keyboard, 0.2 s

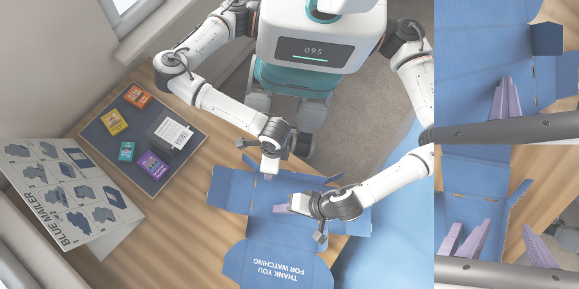R 130 855 257, 9 100 -1, 21 -1 98, 64. L 153 916 129, -50 86 9, -84 -51 18, 0. Base. Camera 932, -4 93 37, 100 5 0

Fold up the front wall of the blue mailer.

R> a2 f17 s2 x40
